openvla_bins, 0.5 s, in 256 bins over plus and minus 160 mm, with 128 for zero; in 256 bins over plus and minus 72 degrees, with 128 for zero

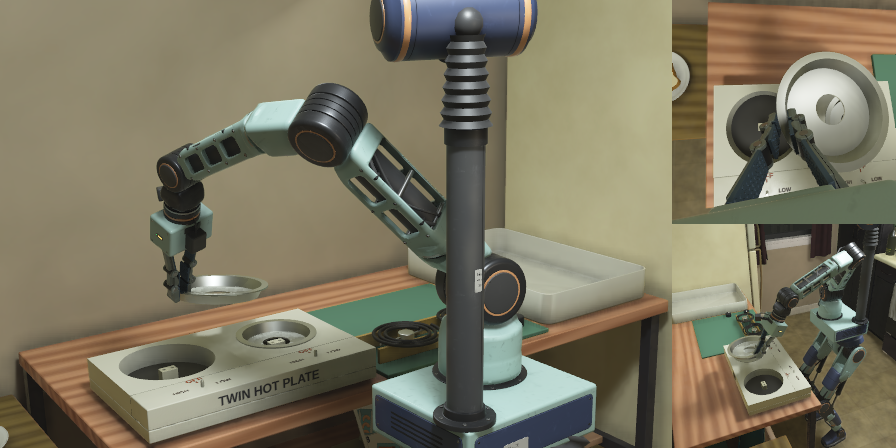R -290 119 1783, -13 76 64, 70 -39 60, 13. Base. Camera 741, -3 -97 -24

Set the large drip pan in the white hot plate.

77 153 74 128 119 126 0 128 128 128
